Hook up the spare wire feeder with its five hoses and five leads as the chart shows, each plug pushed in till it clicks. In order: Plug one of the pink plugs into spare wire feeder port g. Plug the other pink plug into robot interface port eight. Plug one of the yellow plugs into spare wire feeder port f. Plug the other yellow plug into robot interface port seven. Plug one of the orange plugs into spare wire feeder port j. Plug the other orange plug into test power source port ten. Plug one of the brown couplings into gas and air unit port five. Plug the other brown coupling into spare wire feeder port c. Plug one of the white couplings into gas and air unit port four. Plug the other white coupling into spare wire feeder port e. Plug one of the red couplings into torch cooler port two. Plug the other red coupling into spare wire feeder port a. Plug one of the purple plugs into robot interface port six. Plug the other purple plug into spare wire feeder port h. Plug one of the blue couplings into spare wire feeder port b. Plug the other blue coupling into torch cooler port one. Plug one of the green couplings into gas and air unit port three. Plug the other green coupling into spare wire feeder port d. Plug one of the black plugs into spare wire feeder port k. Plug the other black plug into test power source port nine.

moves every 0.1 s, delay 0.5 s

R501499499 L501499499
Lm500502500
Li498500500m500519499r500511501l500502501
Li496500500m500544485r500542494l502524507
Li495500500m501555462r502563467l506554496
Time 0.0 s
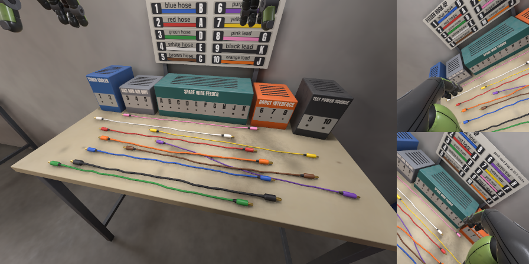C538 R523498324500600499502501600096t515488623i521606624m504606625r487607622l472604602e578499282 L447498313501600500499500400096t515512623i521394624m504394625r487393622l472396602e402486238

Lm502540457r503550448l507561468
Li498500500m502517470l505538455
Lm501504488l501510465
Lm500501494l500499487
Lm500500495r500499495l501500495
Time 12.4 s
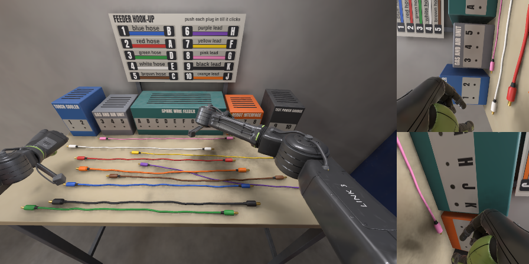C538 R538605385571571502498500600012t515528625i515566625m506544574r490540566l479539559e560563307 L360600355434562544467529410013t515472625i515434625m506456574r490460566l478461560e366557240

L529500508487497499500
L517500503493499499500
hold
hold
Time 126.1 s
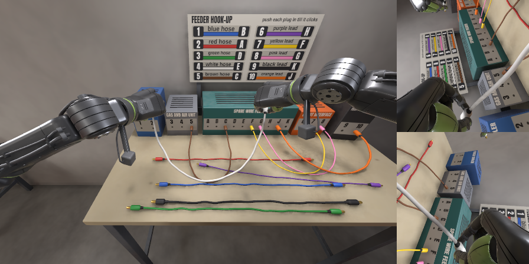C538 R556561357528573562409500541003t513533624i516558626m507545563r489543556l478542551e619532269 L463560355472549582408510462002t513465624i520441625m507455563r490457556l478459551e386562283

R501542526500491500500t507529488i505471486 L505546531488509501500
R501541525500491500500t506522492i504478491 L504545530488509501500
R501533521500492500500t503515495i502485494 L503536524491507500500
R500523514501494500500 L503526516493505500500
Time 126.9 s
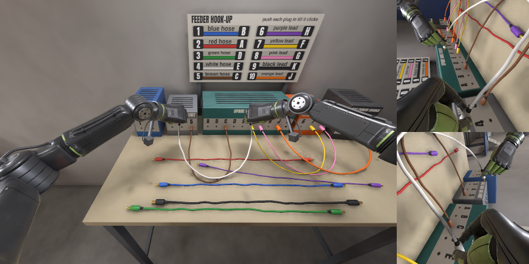C538 R557593384503574568400499505003t516533625i516558626m507545563r489543556l478542551e610551283 L478592383497570571400500495003t515465624i516441625m507455563r490457556l478459551e402567296

hold
Li502512496
hold
R499498499 L498499499
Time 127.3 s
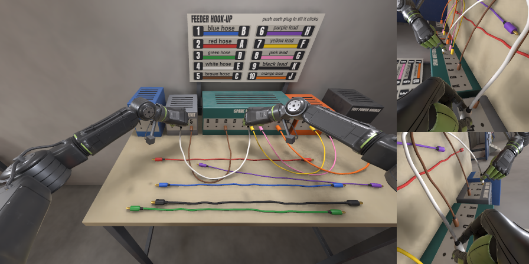C538 R557597386500573568400499501004t516533625i516558626m507545563r489543556l478542551e607556286 L479597386499573568400500498003t515465624i516440625m507455563r490457556l478459551e407569298

Rt500515495i503484494
R498498499
hold
hold
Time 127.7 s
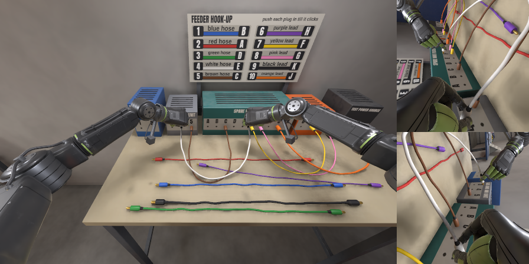C538 R557597387500573568400499501004t516533624i516558626m507545563r489543556l478542551e607556287 L479598386499573568400500498003t515465624i516439626m507455562r490457556l478459551e407569298

hold
hold
hold
R500509500497500500500 L498509501496501500500
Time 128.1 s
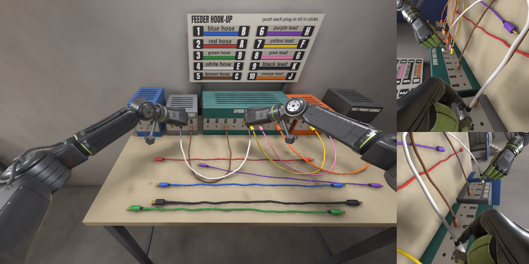C538 R557597387500573568400499501004t515533624i516558626m507545563r489543556l478542551e607556287 L478598386499573568400500498003t515465624i516440625m507455562r490457556l478459551e407569298

R500520502495499500500 L497520503493502500500
R500524504495499500500e487509511 L497525505493502500500
R500521505497499500500 L498522506494502500500
R500515506498500500500 L498516507
R499511506499500500500 L499510508499500500500t501489497i502513496m500500501
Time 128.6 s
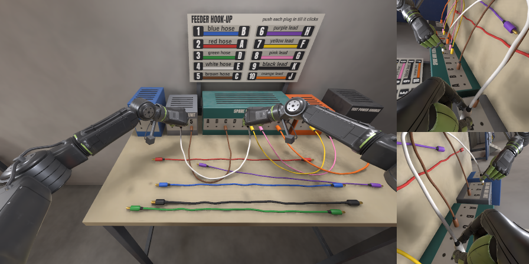C538 R557597387500573568400499501004t515533624i516558626m507545563r489543556l478542551e607556287 L478598386499573568400500498003t515465624i516440625m507455562r490457556l478459551e407569298

R499505504 L499505505
hold
hold
L499499498
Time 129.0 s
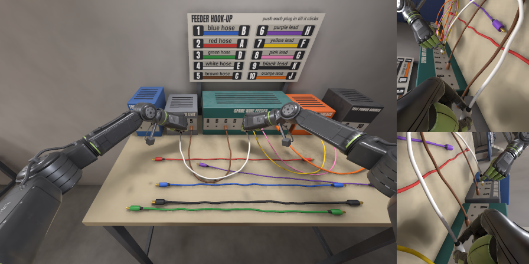C538 R557607389499577563400499499004t515533624i516558626m507545563r489543556l478542551e603560290 L477608388500580560400500501003t515465624i516440625m507455562r490457556l478459551e412572299

Rt500515495
hold
hold
hold
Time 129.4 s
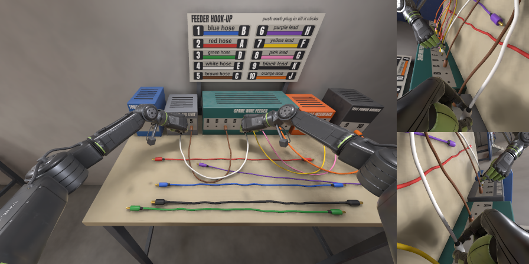C538 R557610391499578563400499499004t515533624i516558626m507545563r489543556l478542551e600562292 L477610391500580560400500501004t515466624i516440626m507455563r490457556l478459551e414573300

hold
hold
hold
hold
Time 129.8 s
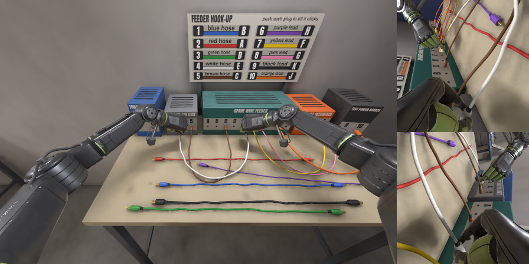C538 R557610391499578563400499500004t514533624i516558626m507545563r489543556l478542551e600562292 L477610391500580560400500501004t515466624i516440626m507455563r490457556l478459551e414573300

hold
R499499500500501500500 L501499500
R498499502500503500500 L502499502
R498499504 L501498504501500500500
R499498504 L500498504
R499498504t502515496 L499499504
R499498504 L500499504
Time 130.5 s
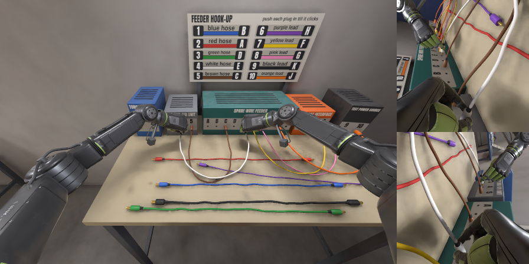C538 R557610391499578563400499500003t513533624i516558626m507545563r489543556l478542551e600562292 L477610391500580560400500501004t515466624i516440626m507455563r490457556l478459551e414573300

hold
Rt502519494i503481493 L500498501
Rt502522493i503479492 Lt499488496e502496501
Rt503524491i504476490 L499499500t499486495i502513495
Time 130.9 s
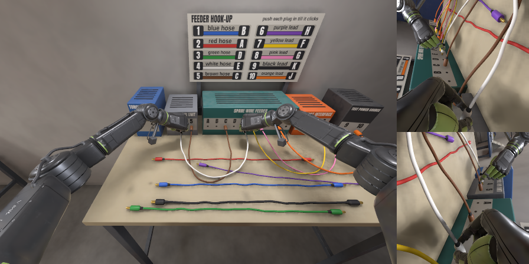C538 R557610393501578563400499502003t513533624i516558626m507545563r489543556l478542551e598562293 L478610393500580560400500501004t515466624i516440626m507455563r490457556l478459551e416573301

Rt503527490i505473488 Lt500484494i503516494
Rt503529488i506470486 Lt500481493i504519492
Rt503530487i506469485 Lt500479492i504522491
Lt500476490i503524489
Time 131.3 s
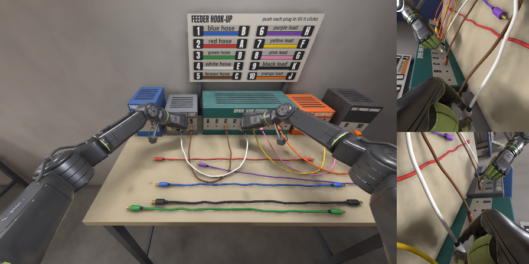C538 R557610394501578563400499502004t514533625i517558626m507545563r489543556l478542551e597562294 L478610394500580560400500501004t516466624i516440625m507455563r490457556l478459551e418573302

Lt500479492i500521491
Lt501476490i501524489
Lt503474489i505526488
hold
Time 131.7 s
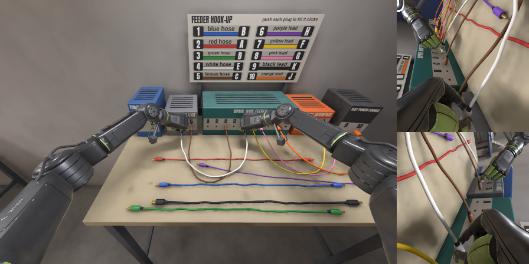C538 R557610394501578563400499502003t515533625i516557626m507545563r489543556l478542551e597562294 L478611394500580561400500501003t516465624i517440625m507455563r490457556l478459551e418572302

R500499500503499500500t504534484i507465481 L499499499503501500500t503469486i506530485
R502499500508496500500t504535483i507465480 L498499499509502500500t503468485i506531484
R503499501510495500500i507464480 L497500500512502500500
R502499504509495499500 L497500503511502500500t502471487i505528486
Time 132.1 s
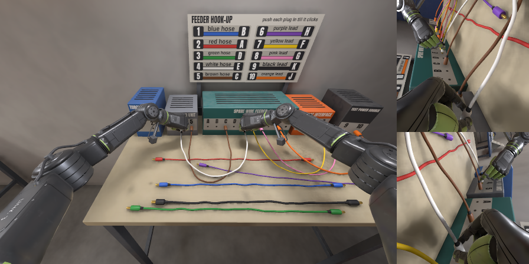C538 R557610394501578563400499502003t514533624i516558626m507545563r489543556l478542551e597562294 L478611394500580561400500501003t515465624i516441625m507455563r490457556l478459551e418572302

R501499506506497499500 L498499507508501500500t503469485i506531484
R500498508 L499499509
R500498511 L498498511
R501498513501500500500 L498498513501500500500
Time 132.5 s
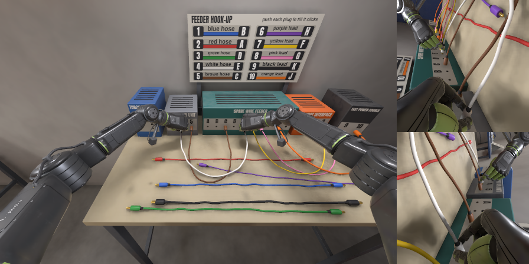C538 R557610394499575567400499500002t514534624i516558626m507545563r489543556l478542551e598564293 L477611394501576565400499502002t515465624i516441625m507455563r490457556l478459551e416574301

R501499512 L498499512
hold
R501499509
hold
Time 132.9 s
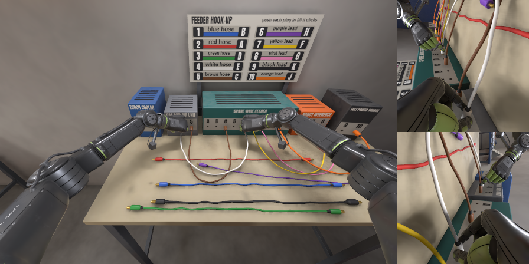C538 R557610396496569572400500495002t515534624i516558626m507545563r489543556l478542551e597567294 L477611396502569572400499504002t516465624i516441625m507455563r490457556l478459551e415576301

hold
R500499503t501525490i504473488 L499499503t501477491i504523490
R499499498t500508498i501492498 L501499498t500493498i501507498
R499499498t500499500i500501500 L501500498t500501500i499499500
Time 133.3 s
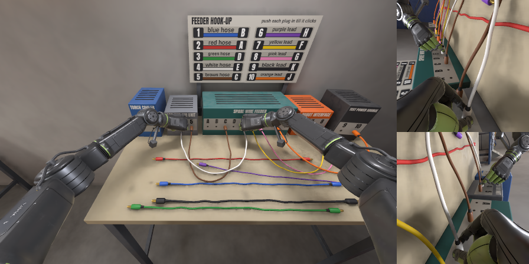C538 R557610399496569572400500494002t517534624i517558626m507545563r489543556l478542551e594567297 L477611399502569572400499504002t517465624i516441625m507455563r490457556l478459551e417576303

R499498498t500497500i499503500 L500499497t499503500i498497500
R499489496t500495499i499506499m500500501 L500490496t499505500i498495500r500500501
R499478492501501500500t499492499i499510498m500500502r500499502l500499501e511486495 L500480492t498506500i499494500m500499503r500501502l501502503
R500467483501505500500t499494500i499507499m500499507r500498506l501498505e522476487 L500468482500496500500m500501507r500502506l500502505
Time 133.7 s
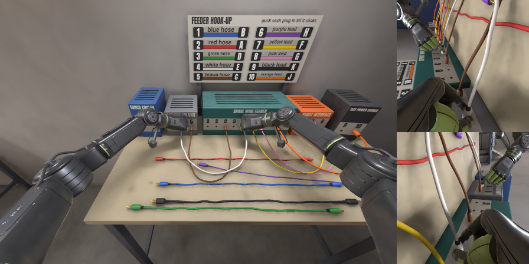C538 R557610398496569572400500494003t517534624i517558626m507545563r489543556l478542551e595567296 L477611398502569573400499504003t518465624i518440625m507455563r490457556l478459551e417576302

R501463474501509500500t499498501i499503500m500499504r500498504l501498504 L499464474500491500500t498502500i500498500m500502508r500501504l500501504
R504470472502514501500t499501500m500500506r500499506l501499506 L498470473500486500500m500501504r500501506l500500502
R507482476504517502500t499502500i500498500m500500502r500499505 L496483477499483500500m499500502r500501505l500500502e486488495
R508491481504517503500m500500502r500499505l500499504e515470483 L496491482499482499500m499500502
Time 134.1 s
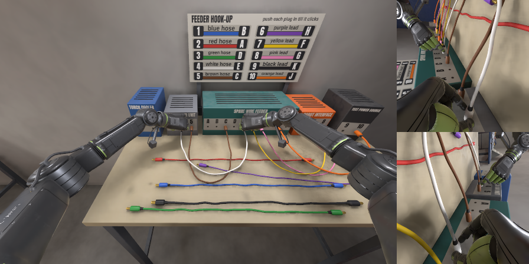C538 R557607396496569573400500495009t517529624i516563626m507545563r489543556l478542551e598566292 L478608396502568573400499504010t517470624i515436625m507455563r490457556l478459551e415576299

R507496486504514503500m499500502r500500502l500500502e509476488 L496495487500485499500l500500502
R506499489504512503500r500500501e507492491 L495498490500487499500m500500502
R505501490503511502500m500500502 L494499491500488499500m500500502l501500502
R507501489503512502500m500500502 L495499490500487500500m500500502
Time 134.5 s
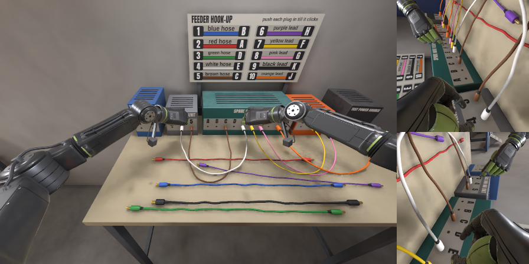C538 R559595386508567574401500511015t515526624i515568626m507544570r490541562l479540557e609554285 L477596387491568572401498489014t515473624i515433625m507456570r490459563l478460556e406569298

R510502488505517503500m500500502e510536488 L494500488500483500500e503503501
R515502487507521504500m500500502e508539488 L492501486500479499500e508506503
R518502486506524504500 L491502486500477499500
R517501485505525503500 L490504485500475499500
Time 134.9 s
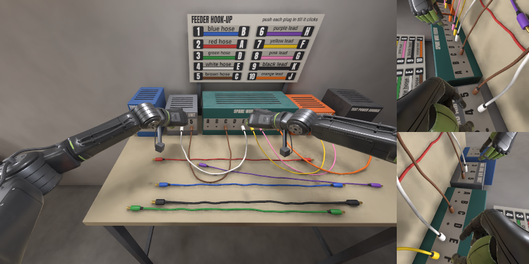C538 R562594381521563575405495531014t515526624i515567625m506544572r490540566l478539560e615546278 L474595381477569568405500468014t515473624i515433625m506456572r490460566l478460558e404568296

R517502485503525503500 L489505485500475500500
R517503486500526503500 L489507485499475500500
R517504486497526503500 L489508486499475499500
R517504486495525503500 L488509486500475499500
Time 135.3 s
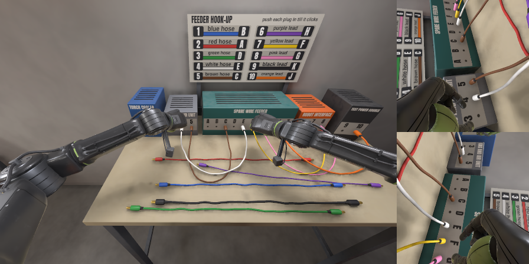C538 R568595376537559572416488553014t515526624i515567625m506543574r490540566l478539560e619558273 L471595376460569560417500444014t515473624i515433625m506457574r490460566l479461559e404570297

R516504486493524503500e490499514 L488509485500475500500
R516504487492524503500e489498515 L489510485499475500500
R517503488491524503500e489497515 L489511486499475500500
R517503488490523503500 L488511487499476500500
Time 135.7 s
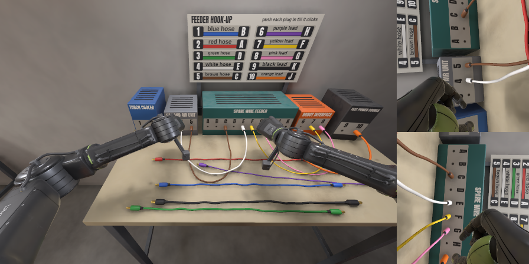C538 R577597369559560555442484580014t515526624i515567625m506543574r490540566l478539560e618565272 L466598370442570541442500418014t515473624i515433625m506457574r490460566l479460559e410574299

R514503490492519502500 L490509488499481500500e512503503
R509501492495514502500 L492505491499486500500
R504500495497507501500 L495502495500492500500
hold
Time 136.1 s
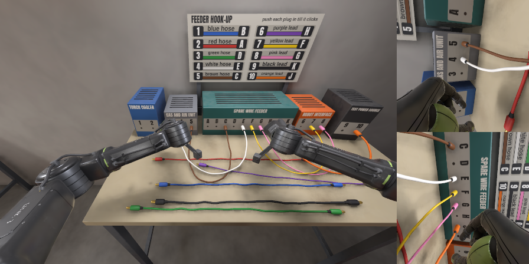C538 R585599362570567525475490596014t515526624i515567625m506543574r490540566l478539560e615565277 L461602363432571518476501403014t515473624i515433625m506457574r490460566l479460559e417577301

hold
L499510499
L499521499
L499529499
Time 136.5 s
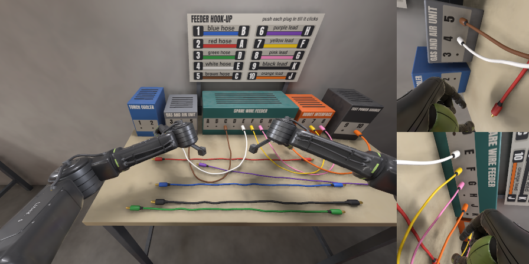C538 R591601358570571500500499600014t515526624i515567625m506543574r490540566l478539560e612564281 L457606358429571499502500400014t515473624i515433625m506457574r490460566l479460559e422579302

L499531500
L499529499
L499523499
L499513499
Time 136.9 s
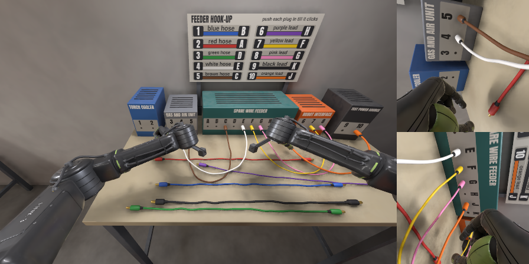C538 R591601358571571500500500600014t515526624i515567625m506543574r490540566l478539560e611564281 L457609358429571498502500400014t515473624i515433625m506457574r490460566l479460559e423580302

L499506499
hold
L499501499
hold
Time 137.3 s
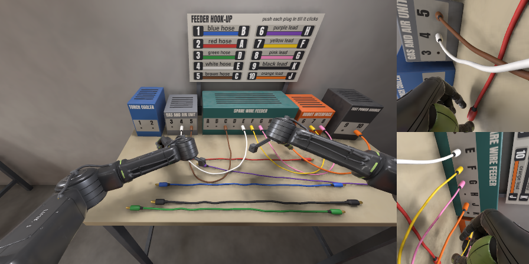C538 R591601358571571500500500600014t515526624i515567625m506543574r490540566l478539560e611564281 L457621358429571498502500400014t515473624i515433625m506457574r490460566l479460559e424586299

hold
L498500500t501496500i500505500
L498499500
Lt501496500i500505500
R499498499 Lt501496500i501506500
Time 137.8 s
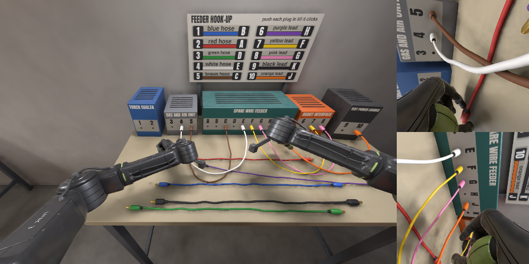C538 R591601358571571500500500600014t515526624i515567625m506543574r490540566l478539560e611564281 L457624358429571499502500400014t514473624i515433625m506457574r490460566l479460559e424588298

Lt501496500i501506500
R498498499 L499498499i501507500
R491499499 L498494499t501500500i500504499
R483500499 L495487499t501489496i502513495m500500499r500500499l500500499
R474500499 L485477499500501500500t502479493i504520492m500500497r500500497l500500497
